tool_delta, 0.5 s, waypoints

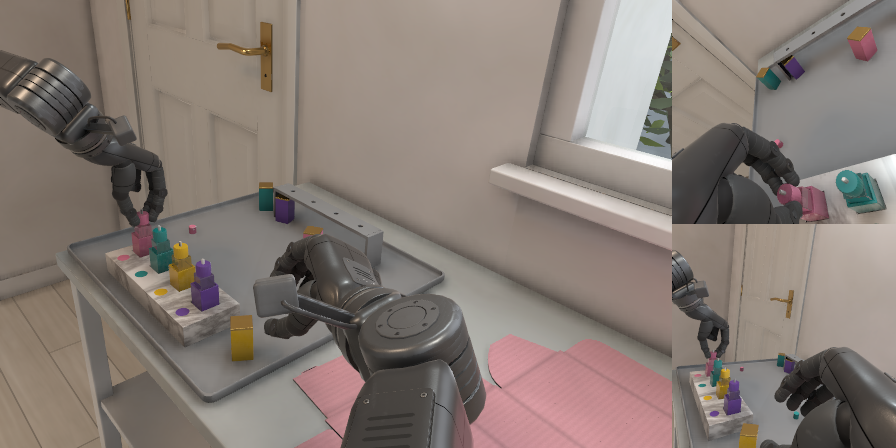R -40 314 460, -54 70 47, 10 -50 86, 36, tips 15 21 124, 21 72 125, 4 72 125, -12 73 122, -28 75 109. L -276 374 758, -1 100 0, -50 -1 -87, 11, tips 15 -35 124, 24 -60 125, 6 -61 125, -10 -41 57, -22 -41 52. Base. Camera 472, 2 44 90, 100 -5 0

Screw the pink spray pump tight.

R501501500500500500501t500500500i500500500m500500500r500500500l500500500 L498500501501500614489t501485495i498508497m500506497r499499499l500500499 B500500500
